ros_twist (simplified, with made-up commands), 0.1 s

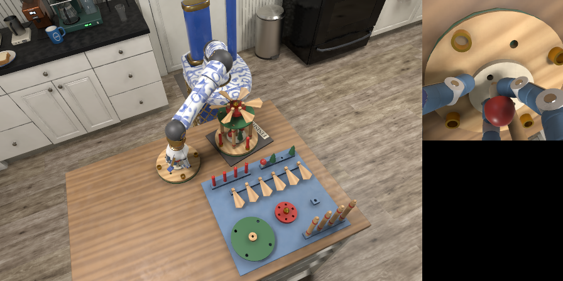R 490 -359 75, -18 -9 -98, -89 -41 20, 21, tips 0 -29 146, 14 5 148, -12 5 148. Base. Camera 1164 -388 1033, -59 17 -79, 37 92 -8

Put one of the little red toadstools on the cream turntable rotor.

twist: {linear: {x: -0.004, y: 0.002, z: -0.013}, angular: {x: 0.00, y: 0.00, z: 0.00}}
gripper: {position: 0.006}
thumb: {thumb_x: 0.000, thumb_y: 0.000, thumb_z: 0.000}
index: {index_x: 0.000, index_y: 0.000, index_z: 0.000}
middle: {middle_x: 0.000, middle_y: 0.000, middle_z: 0.000}
cmd_vel: {linear: {x: 0.000, y: 0.000}, angular: {z: 0.00}}
